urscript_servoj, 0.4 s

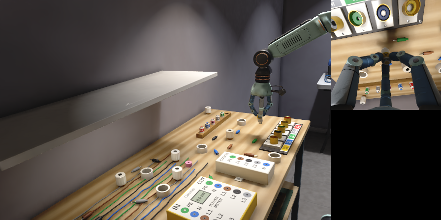R joints -5 5 104 0 58 -45, 427 40 117, 3 2 -100, 65 76 3, 15, tips 0 -15 146, 14 8 146, -14 7 146. Torso joints 164. Base. Camera 114 1143 514, 58 -76 -30, -81 -58 -9
servoj([-0.0863, 0.0871, 1.8169, -0.0027, 1.0103, -0.7828])
rq_move(228)
set_thumb([0.000, -0.015, 0.146])
set_index([0.014, 0.008, 0.146])
set_middle([-0.014, 0.007, 0.146])
set_torso([0.164])
set_base([0.000, 0.000, 0.0000])

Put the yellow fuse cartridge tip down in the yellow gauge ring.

servoj([-0.2443, -0.0754, 2.0409, 0.0011, 0.9132, -0.9098])
rq_move(254)
set_thumb([0.000, 0.001, 0.137])
set_index([-0.006, -0.003, 0.133])
set_middle([0.006, -0.004, 0.133])
set_base([0.000, 0.000, 0.0001])
